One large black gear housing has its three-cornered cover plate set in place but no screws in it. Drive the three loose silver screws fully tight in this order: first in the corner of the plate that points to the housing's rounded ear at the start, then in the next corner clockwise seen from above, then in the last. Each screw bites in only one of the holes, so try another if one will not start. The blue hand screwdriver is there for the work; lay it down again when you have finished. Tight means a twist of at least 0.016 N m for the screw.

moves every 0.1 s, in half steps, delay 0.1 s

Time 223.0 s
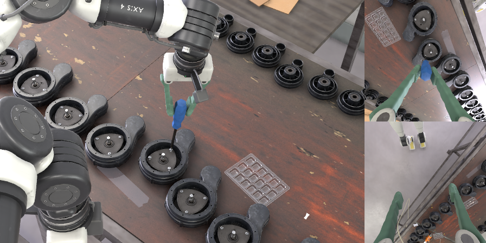C550 R468708354500600500489500599124e462626282 L508758478491599507400491501023e447656454

L500488500506454498500e498508506
L498494498508412496500e499520512
L496500498508400494500
L498500500510400493500
L496502498510400493500
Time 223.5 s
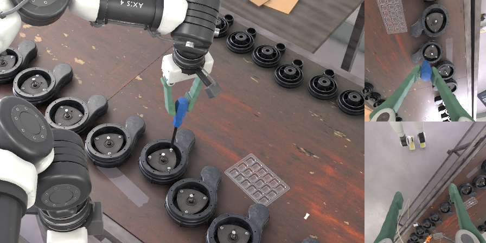C550 R468708354500600500489500599124e462626282 L507756478491599507413495452023e446658456

L498500496510400493500e497522514
L498500496510400493500
L498500496510402493500
L500500498510404493500
L500500498510406493500
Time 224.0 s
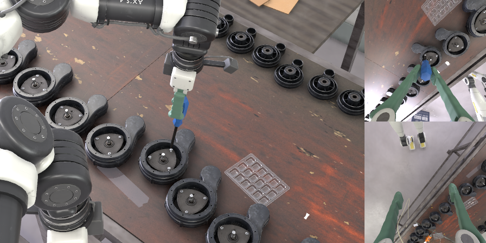C550 R468708354500600500489500599124e462626282 L507757477491599507489506401023e445663458

L502500496510406493500
L502500496510408493500
L502500496508408494500
L502500498508408494500
L502500498510408493500
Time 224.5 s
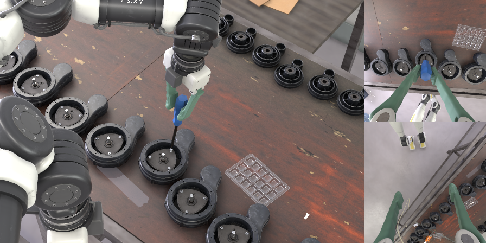C550 R468708354500600500489500599124e462626282 L507757476491599507571512431023e446665459

L502500498510408493500
L504500500510408493500
L504500502510406493500
L502500500510406493500
L502500500508406494500
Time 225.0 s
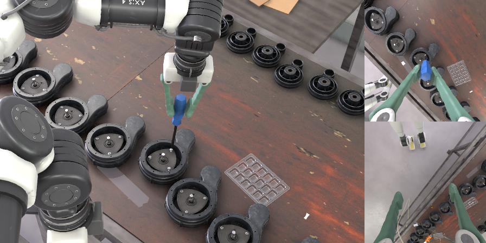C550 R468708354500600500489500599124e462626282 L508757476491599508597508522023e447665458

L502500502508406494500
L502500502510404493500
L502500502510404493500
L502498502510404493500
L500498504510404493500
